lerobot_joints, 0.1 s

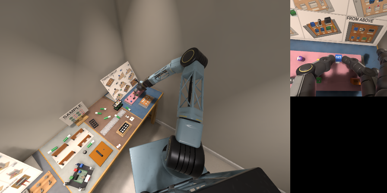R joints 33 65 40 101 22 -5 3, 864 65 51, 52 39 -76, 66 -75 7, 15, tips 0 -20 176, 30 105 171, 0 18 178, -30 105 171. Torso joints 600. Base. Camera 15 183 925, 62 -17 -77, -26 -97 0
{"j1.pos": 33.0, "j2.pos": 64.8, "j3.pos": 39.8, "j4.pos": 100.9, "j5.pos": 22.3, "j6.pos": -4.6, "j7.pos": 3.0, "grip.pos": 10, "thumb_x.pos": 0.0, "thumb_y.pos": -20.4, "thumb_z.pos": 175.8, "index_x.pos": 30.3, "index_y.pos": 105.3, "index_z.pos": 170.9, "middle_x.pos": 0.0, "middle_y.pos": 18.0, "middle_z.pos": 178.4, "ring_x.pos": -30.3, "ring_y.pos": 105.2, "ring_z.pos": 171.3, "t1.pos": 599.8, "forward.pos": 0.0, "left.pos": 0.0, "turn_left.pos": 0.0}

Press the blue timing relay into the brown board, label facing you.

{"j1.pos": 33.1, "j2.pos": 65.0, "j3.pos": 39.9, "j4.pos": 100.9, "j5.pos": 22.2, "j6.pos": -4.6, "j7.pos": 2.9, "grip.pos": 0, "thumb_x.pos": 0.0, "thumb_y.pos": -17.3, "thumb_z.pos": 174.7, "index_x.pos": 30.3, "index_y.pos": 106.2, "index_z.pos": 170.0, "middle_x.pos": 0.0, "middle_y.pos": 12.3, "middle_z.pos": 176.8, "ring_x.pos": -30.3, "ring_y.pos": 106.2, "ring_z.pos": 170.5, "t1.pos": 599.7, "forward.pos": 0.0, "left.pos": 0.0, "turn_left.pos": 0.0}
